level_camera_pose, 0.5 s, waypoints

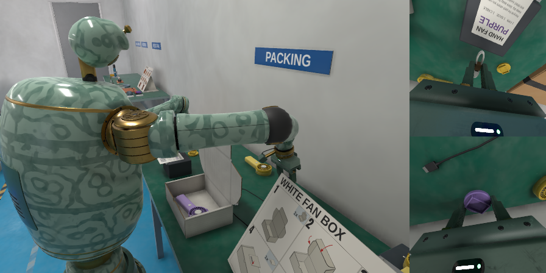R 303 523 835, 19 98 9, -40 0 92, 56. L -80 478 1101, 18 98 12, -52 0 85, 16. Base. Camera 605, -1 37 93, 100 2 0
R576631459519598509460500592056 L480619525518598512448500585016 B500500500

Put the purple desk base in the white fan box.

R576601459519598508460500592046 L462619519514598515428500569008
